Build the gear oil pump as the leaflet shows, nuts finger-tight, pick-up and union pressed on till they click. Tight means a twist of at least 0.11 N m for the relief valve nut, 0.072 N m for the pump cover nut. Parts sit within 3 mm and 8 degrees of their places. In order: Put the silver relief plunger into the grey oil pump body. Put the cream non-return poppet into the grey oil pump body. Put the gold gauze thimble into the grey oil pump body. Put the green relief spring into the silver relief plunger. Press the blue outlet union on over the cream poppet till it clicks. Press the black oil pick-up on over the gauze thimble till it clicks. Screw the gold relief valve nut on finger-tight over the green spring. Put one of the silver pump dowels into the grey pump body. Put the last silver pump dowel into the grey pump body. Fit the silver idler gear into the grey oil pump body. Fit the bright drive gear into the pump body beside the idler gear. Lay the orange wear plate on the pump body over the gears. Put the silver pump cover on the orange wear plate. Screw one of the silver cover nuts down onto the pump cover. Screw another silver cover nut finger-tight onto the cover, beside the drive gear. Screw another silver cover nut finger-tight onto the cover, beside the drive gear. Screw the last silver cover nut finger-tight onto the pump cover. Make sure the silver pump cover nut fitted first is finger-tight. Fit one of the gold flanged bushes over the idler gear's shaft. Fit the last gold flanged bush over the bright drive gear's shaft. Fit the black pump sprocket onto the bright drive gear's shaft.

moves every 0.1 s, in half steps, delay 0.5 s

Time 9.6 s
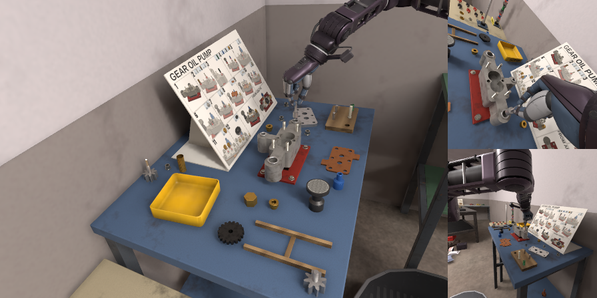C534 R540594438497600498404497474000t513531604i514547605m505537558r492535551l482534546e619536481

R501510498
R501512498
R499512497
R499510497
R499510497
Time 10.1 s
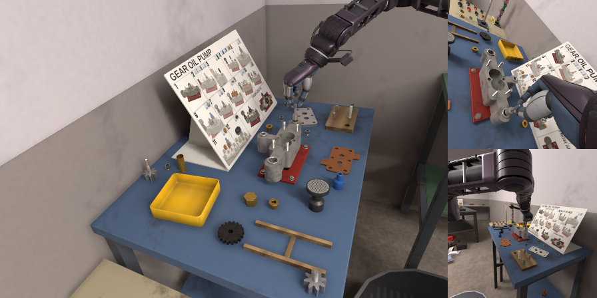C534 R540596438496600499404496473000t513531604i514547605m505537558r492535551l482534546e618536481

R502510497
R502512497
R501512498
R501510498
R501510498
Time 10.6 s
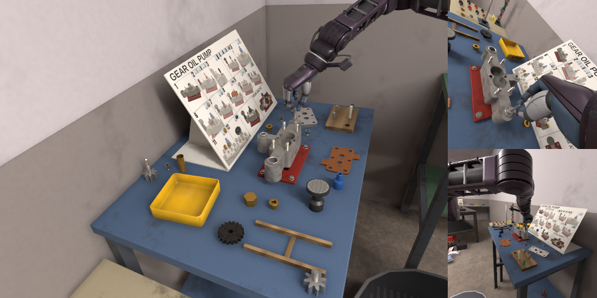C534 R540599438496600499404496473000t513531604i514547605m505537558r492535551l482534546e618538481

R502510497
R499512497
R499512497
R499510497
R501508498
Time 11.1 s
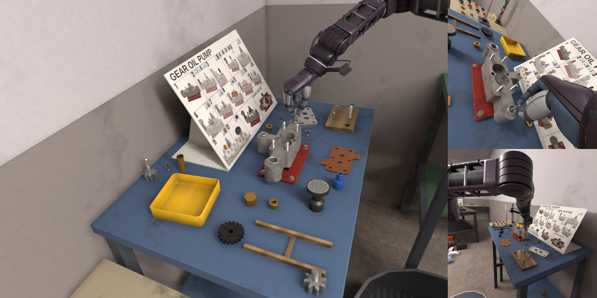C534 R540602438496600499404496473000t513531604i514547605m505537558r492535551l482534546e617540481

hold
hold
hold
hold
hold
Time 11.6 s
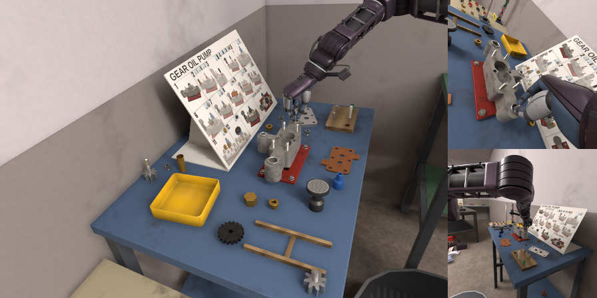C534 R540605438496600499404496473000t513531604i514547605m505537558r492535551l482534546e617542481

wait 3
Rt501503499i500498499
Rt500501500i500499500
Rt500499500i500501500
Rt500496500i500503500
Rt500496500i500504500
hold
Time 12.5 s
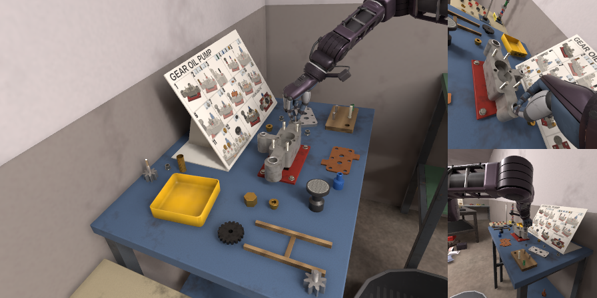C534 R540605438496600499404496473000t513531604i514547605m505537558r492535551l482534546e617542481

Rt500498500i499503500m500500502r500500502l500500501
Rt500498500l500499502
Ri499502500l501499502
Rm500500502r500500502l501499502
R502494497
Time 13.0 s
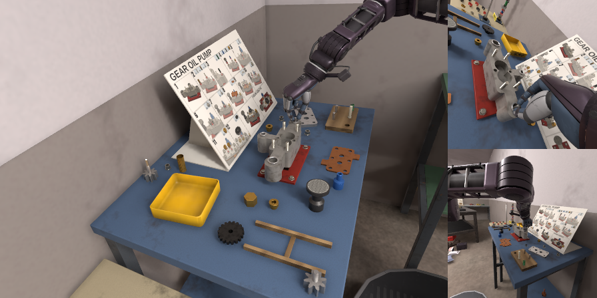C534 R540605438496600499404496473002t513528604i514549605m505537558r492535551l482534546e617542481

R502480497m500500502l500500502
R503464499r500500501
R513460506500496500500
R531466515500488500500r500499501
R560480533501476498500
R587492550501464498500
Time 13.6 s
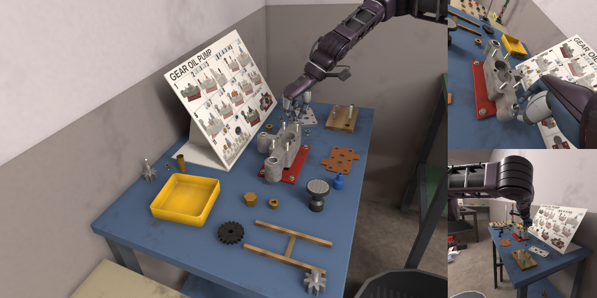C534 R540605438496600499404496473006t513526604i513553605m505537561r492534554l482533549e617542481

R607498559502456497500
R617500563502452497500
R619500562501450496500
R617506558501450496500
R607526552501454496500
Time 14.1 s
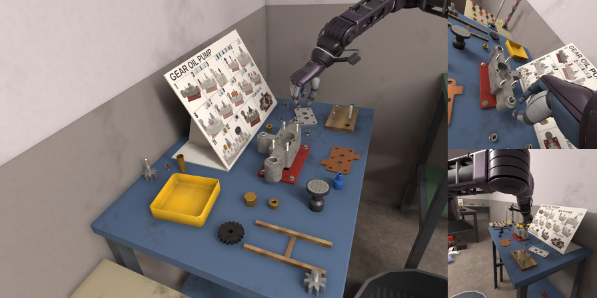C534 R548597443496600500407497462007t513526604i513553605m505537562r492534555l482533550e625538484

R591544544499462497500
R562548529499474497500
R533540515501486498500
R514524504
hold
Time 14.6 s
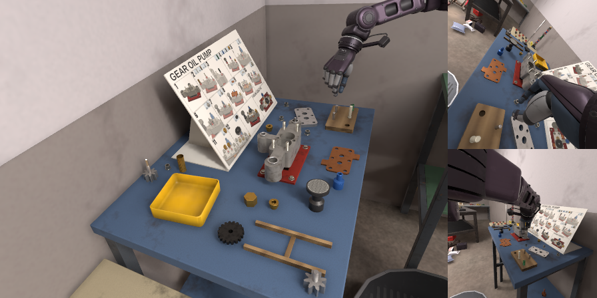C534 R577598459498600500430499428007t513526604i513553605m505537562r492534555l482533550e654544487

R500500500501500498500
hold
hold
Rt500499500i500503501m500500501
Rt500490502i500512502m499500511
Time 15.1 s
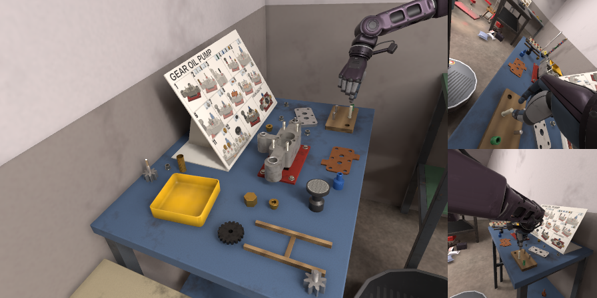C534 R589607464499600500443499418007t513526604i513553605m505537562r492534555l482533550e664547486

Rt500478502i501521502m498514531
Rt500469499i506530499m499539540
Rt500473497i506524497m499550530
Ri506514497m501536512
Rm502520501
hold
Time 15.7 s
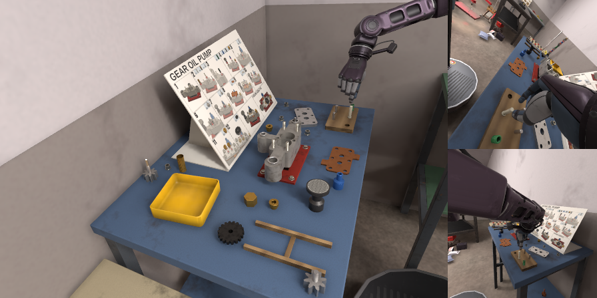C534 R589607465500600500443500418011t513523605i513557606m505536565r492534555l482533550e663547486

Rt500501500i500501499m501501499
Rt500511501i500489500m500489500
Rt500516501m500488500
Rt500514500m500488500
Rt500512500i500492499m500488500
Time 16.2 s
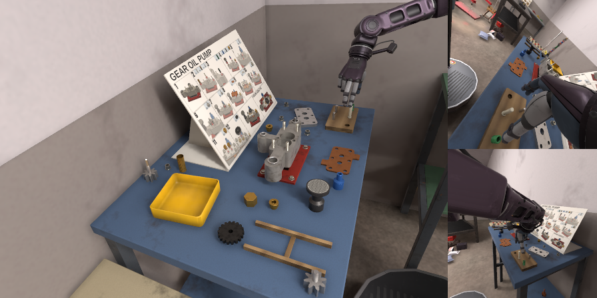C534 R588607465500600500443500418081t512490603i520586605m505585606r492534555l482533550e663547486

Rt500514500i500489500m500488500
Rt500514500i500488500m500488500
Rt500505500i500489500m500490500
Rt500503500i500495500m500495500
Rt500502500i500496500m500496500
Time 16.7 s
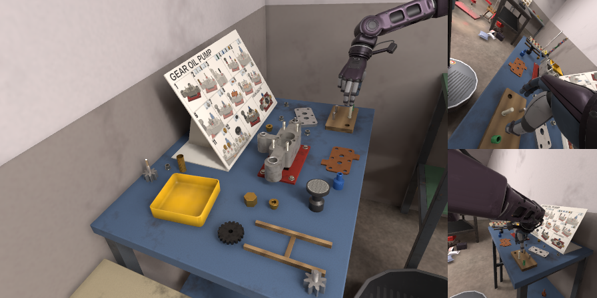C534 R588607465500600500443500418059t513504604i520575605m505576605r492534555l482533550e663547486

Rt500503500m500498500
Rt500504499i500497499m500497499
Rt501512498i499493499m500494498r500500498l500500498
Rt500501500i500500501m500501500r500501500l501500500
Rt500498501i500502501m500502501r500500501
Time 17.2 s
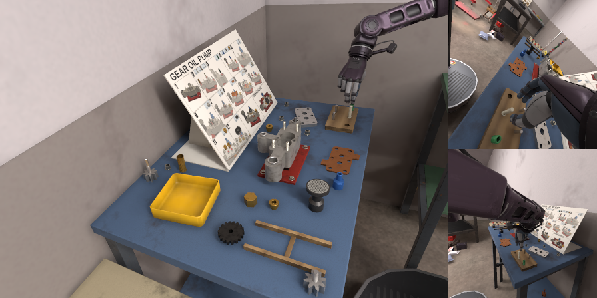C534 R589607465500600500443500418030t513517604i520560605m505560605r492534555l482533550e663547486

Rr500500501l500500501
hold
R499502497
R497508498t500499500
R496516499501498498500
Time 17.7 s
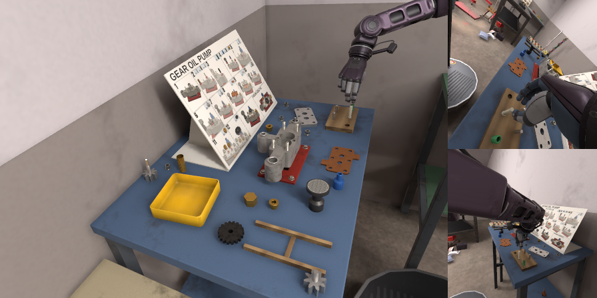C534 R589607465500600500443500418016t513526603i519555605m505555604r492534554l482533549e663547486

R498522499
R501526498
R501528498
R499522497
R499514497
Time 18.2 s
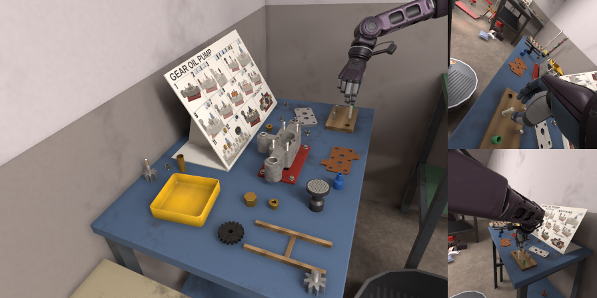C534 R588608465500600500443500418024t513521605i520558606m505558605r492534556l482533550e663547486

hold
hold
hold
Rt500506500i500494500m500495500
hold
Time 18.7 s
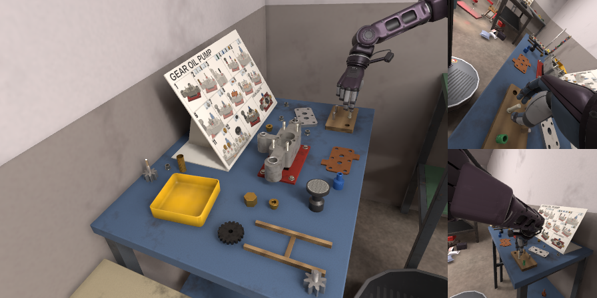C534 R588615465500600500443500418025t513521605i520558606m505558605r492534556l482533550e661548486

Ri500493500m500494500
Rt500505500i500493500m500494500
Rt500505500i500493500m500494500
Rt500505500i500493500m500494500
Rt500505500i500493500m500494500
Rm500494500
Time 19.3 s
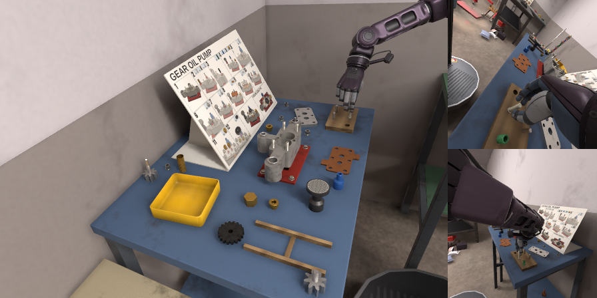C534 R588615465500600500443500418016t513525605i520553606m505554606r492534556l482533550e661548486

Rt500505498i499496498m500498498r500500499l500500499
Rt501507497i499498499r500500498l500500498
Ri500500499r500500497
Rt501506498i500501500l501500498
Rr500500498l501500498
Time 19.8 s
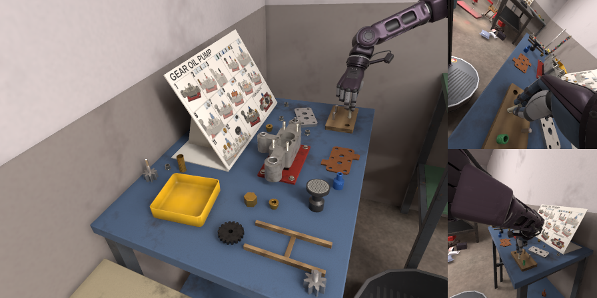C534 R588615465500600500443500418002t513530605i520544606m505546606r492534556l482533550e661548486

Rm500498499r500501498
Rl500501499
hold
R498496499
R498490499
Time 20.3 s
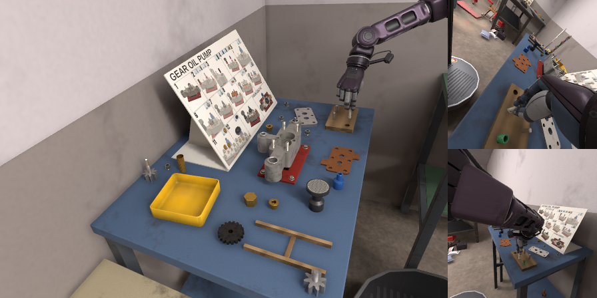C534 R588615465500600500443500418001t512530604i519542605m505546605r492534552l482533547e661548486

R499470497
R499448497
R488426489
R471412476e486478500
R445408456500500500500e456470505
R421412438t503506499e428462507
R406430425e404462504
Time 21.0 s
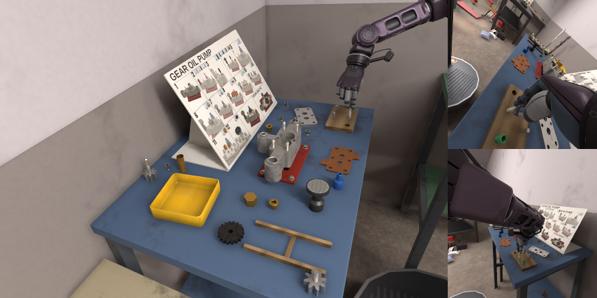C534 R588613465500600500443500418001t512530604i519542605m506546605r492535551l482534546e661548486

R399452421499500502500e392462496
R393474422e380468485
R387490425e375474475
R382498432t501507497l500500499e375482465
R381502440e380494456
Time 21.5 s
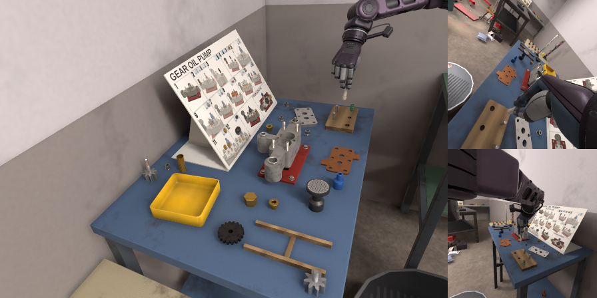C534 R578592457500600501443501418001t512530605i519542605m506546605r492535551l482534546e654542487

R382500446498502503500t501506498e392498450
R384500447r500500499
R389512450
R398530454
R421542467
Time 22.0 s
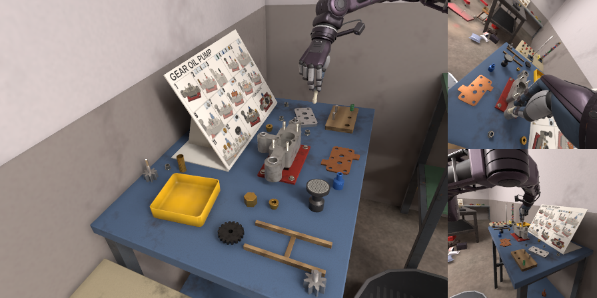C534 R551585439500600500443500418001t513531605i520543606m506546605r492535551l482534546e623534482

R453542481
R481532492502500504500
R494516498
R499504497501500503500
R501500498
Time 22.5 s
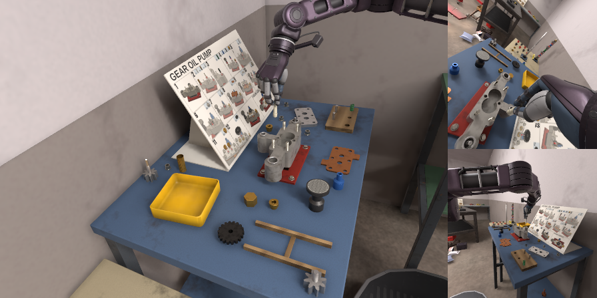C534 R523587426500600499443499418001t513531604i520542606m506546605r492535550l482534545e597537467

R501500498
hold
hold
R502500497499500497500
R504502498496500492500
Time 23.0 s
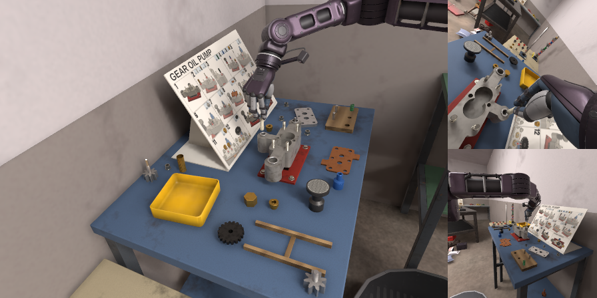C534 R516594424498600499443499418001t513531604i519542606m506546605r492535550l482534545e591542462

R501506498496500492500t500505498r500500501
R501510498
R501512498
R501510498
R501510498
R502510497
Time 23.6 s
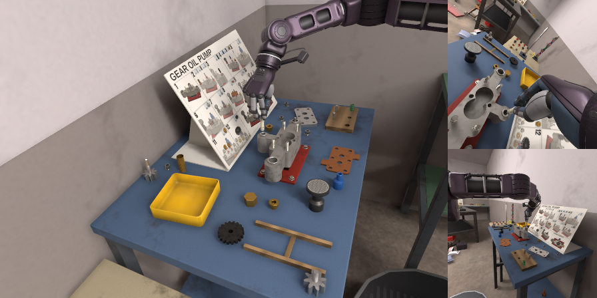C534 R516594424500600498443499418001t513531604i520542606m506546605r492535550l482534545e591542462

R502512497e498502499
R501512498e497502498
R501510498e498504499
R501512498e498508499
R501512498e500508500
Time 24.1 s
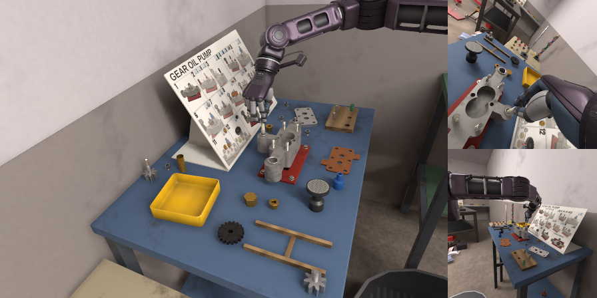C534 R516597424502600497443499418001t513531604i519542606m506547605r492535551l482534545e590544461

R502512497e500508500
R502510497e498508499
R501510498500500500500e498506499
R501510498
R501512498
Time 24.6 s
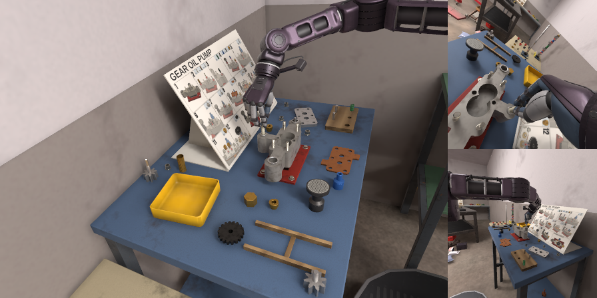C534 R516600424502600497443499418001t513531604i520543606m506547605r492535551l482534545e590545461

R501512496
R499510497
R501508498
Rt499505499
hold
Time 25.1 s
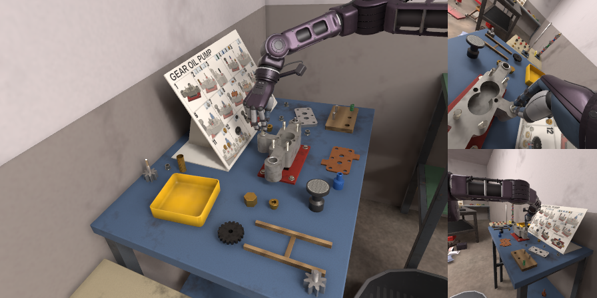C534 R516603424502600497443499418001t513531604i520543606m506547605r492535551l482534545e590547461

hold
hold
Rt500503499m500498500
Rt500501500m500499500
Rt500499500i500501500m500501500
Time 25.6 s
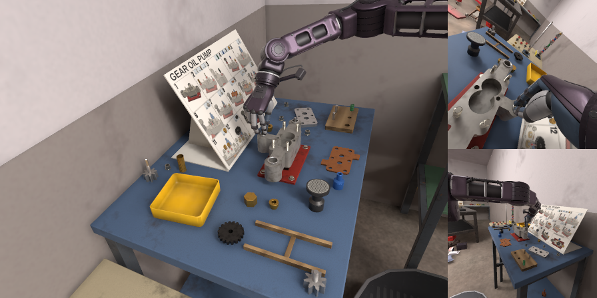C534 R516605424502600497443498418001t513531604i520543606m506547605r492535551l482534545e590549461

Rt500497500i500505501m500504500
Rt500495500i500508501m500506500
Rt500491500i501516500m500510500r500500502l500500501
Rt500495500i501516499m500510500l500500502
Ri500511495m500503500l500500502
R501498496i500504498m500499500r500500502
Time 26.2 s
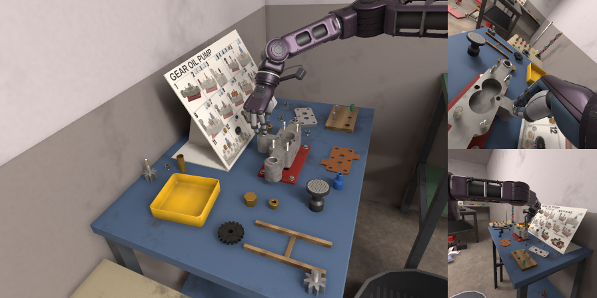C534 R516605424502600497443499418002t513530605i519543606m506547605r492535551l482534545e590549461

Ri500499500l500500501
Ri500497502l500500501
Rr500500501l500500501
R501494498r500499501l501499502
R501480498
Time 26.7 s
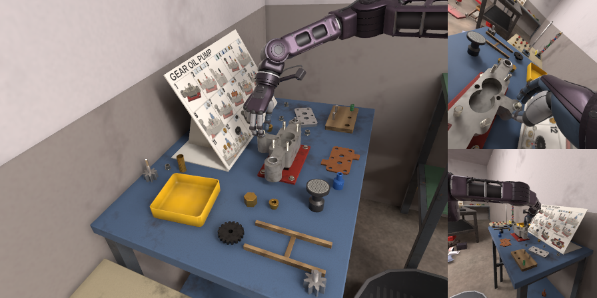C534 R516606424502600497443499418022t513523604i520558604m506557605r492535553l482534547e590549461

R503464507
R510452540
R518454574
R521478595e531496530
R519504591e523506520
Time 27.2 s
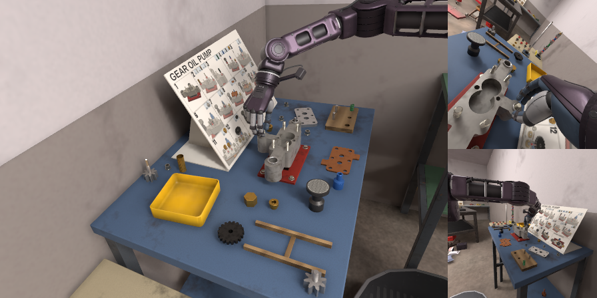C534 R516605424502600497443499418020t513523604i520556605m506556605r492534555l482533549e590548461

R510512554
R503504517
hold
hold
hold
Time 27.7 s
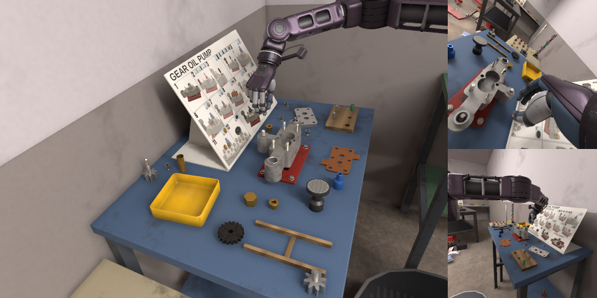C534 R519597440502600497443498418020t513523604i520555605m506556605r492534555l483533550e594545466

hold
B500501501
B503507506
B508518515
B512531525
B516542534
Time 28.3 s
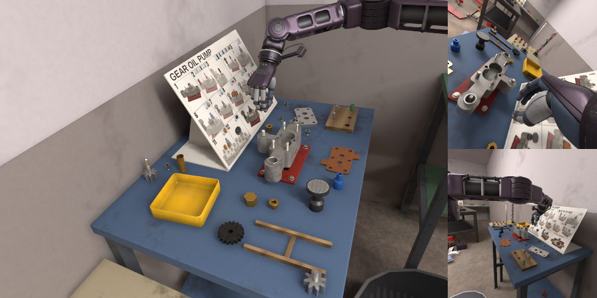C534 R520598444502600497443499418020t513523604i520555605m506556605r492534555l483533550e596546467

B519551541
B521556546
B522559548
B522558547
B521555544
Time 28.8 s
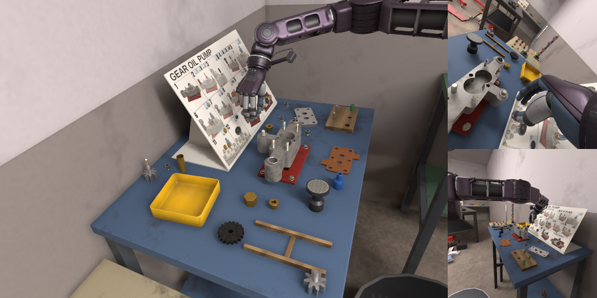C534 R510598430502600497447498415020t513523604i520555605m506556605r492534555l483533550e586546459

B518549540
R504498501 B515541533
B511530525
B507517514
hold
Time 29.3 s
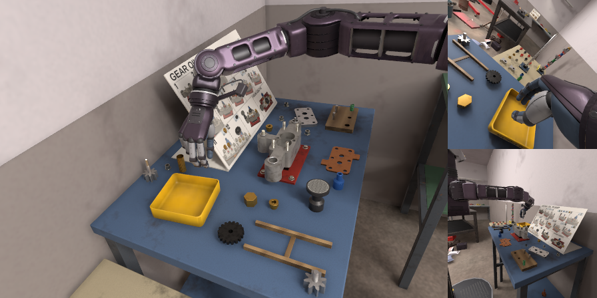C534 R479598381503600497463499407020t513523604i520555605m506556605r492534555l483533550e551546424

hold
hold
hold
hold
hold
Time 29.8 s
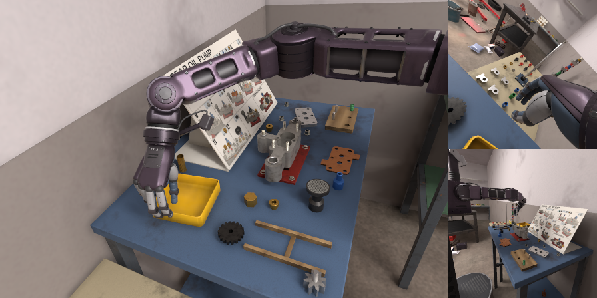C534 R466598351503600498472499404020t513523604i520555605m506556605r492534555l483533550e531546398

hold
hold
R519484493502512501500t500493500i500507500m500507500
R535470490504528501500
R548470500508552503500
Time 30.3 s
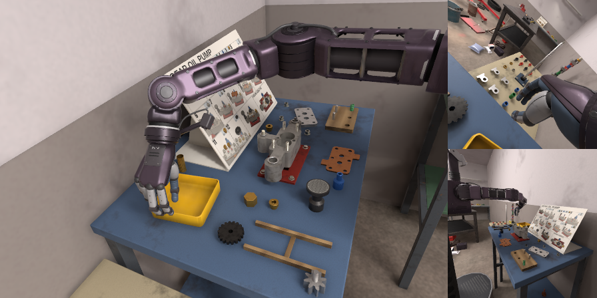C534 R467598352503600498471499404020t513523604i520555605m506556605r492534555l483533550e531546398

R553480514509570504500
R538488540508576506500e550416540
R508494575507576504500e541442529
R478498603508576503500e533476527
R464500615508574503500e522506524
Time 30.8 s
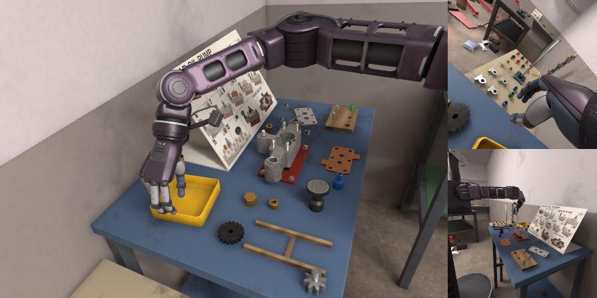C534 R471595351502600500459501409031t513518605i520561605m506561605r492534555l483533550e534542402

R460498618509572504500e514514519
R460498618511572502500e504510508
R460498618512574503500e497512501
R459498619512574503500e487520494
R463498614509568504500e482516488
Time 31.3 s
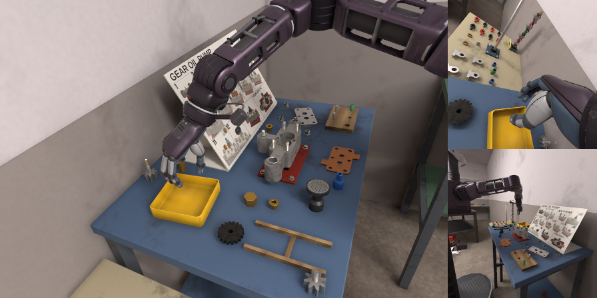C534 R473593368500600506412503452033t513516604i520562605m506562605r492534555l483533550e545528413

R465500607509564504500
R473500581508550503500
R484498549506532502500
R496498521504516501500
R500500507
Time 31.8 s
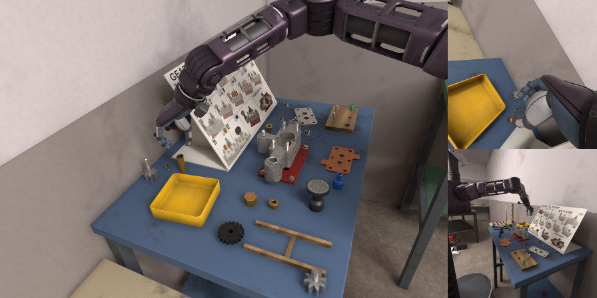C534 R463592399504599513401502512033t513516604i520562605m506562605r492534555l483533550e546531415

hold
R501498496500500500500
R502498497
hold
R503504499
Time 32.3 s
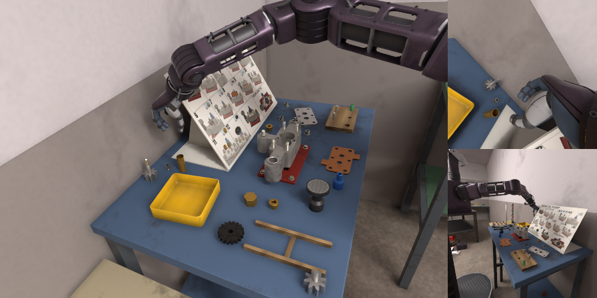C534 R458592414507599516409499542033t513516604i520562605m506562605r492534555l483533550e542533411

R503510499
R503518499
R501524498
R501532498
R502534497
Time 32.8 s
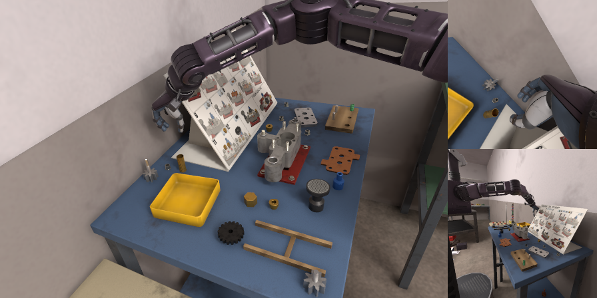C534 R458593414507599516409499542033t513516604i520562605m506562605r492534555l483533550e542534411

R502536497
R501536498
R501536498
R502536497e493512493
R504536498e494512494
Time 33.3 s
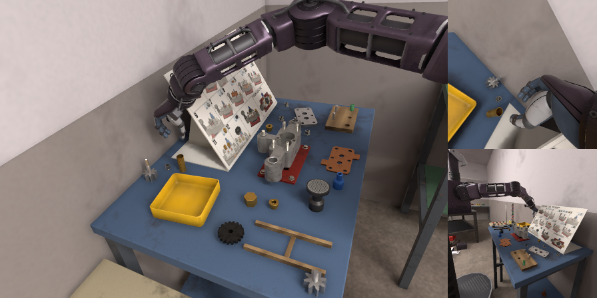C534 R458599414507599516409499542033t513516604i520562605m506562605r492534555l483533550e541536411

R501534498
R501532498
R502528497
R501518498e499522502
R501510498e501518503
